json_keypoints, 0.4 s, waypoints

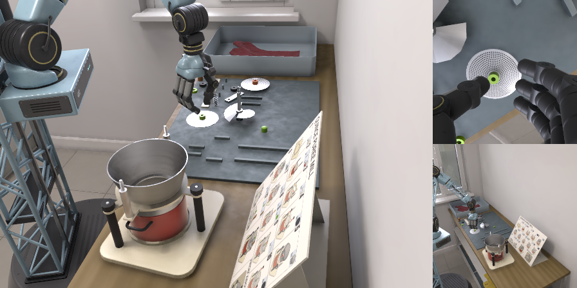R 534 5 93, -1 -1 -100, -88 -47 1, 36, tips 0 -34 175, 30 25 178, 0 25 178, -30 25 178. Base. Camera 494 -1171 711, 6 83 -56, 99 -12 -7
{"arm": {"points": [534.6, 6.5, 212.6, 558.5, 18.5, 92.4, 509.6, -7.9, 92.9], "thumb": [0.0, -33.6, 175.4], "index": [30.3, 25.5, 177.9], "middle": [0.0, 25.2, 177.9], "ring": [-30.3, 25.1, 177.7]}, "base": [0.0, 0.0, 0.000]}

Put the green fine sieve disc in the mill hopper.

{"arm": {"points": [541.4, 32.4, 186.5, 562.4, 43.7, 66.6, 521.1, 20.2, 66.5], "thumb": [0.0, -27.9, 174.8], "index": [30.3, 24.4, 177.1], "middle": [0.0, 24.3, 177.2], "ring": [-30.3, 24.8, 177.1]}}
